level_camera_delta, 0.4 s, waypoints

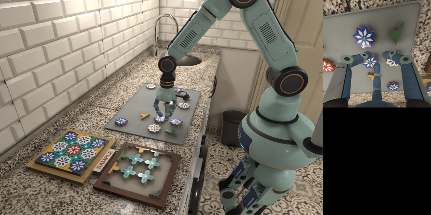R 33 535 831, 0 100 0, -82 0 -58, 30, tips 0 -23 147, 20 12 146, -20 11 147. Base. Camera 596, 1 51 86, 100 -3 0

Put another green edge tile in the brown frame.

R524502642501549500501t500500500i500500500m501500500 B500500500
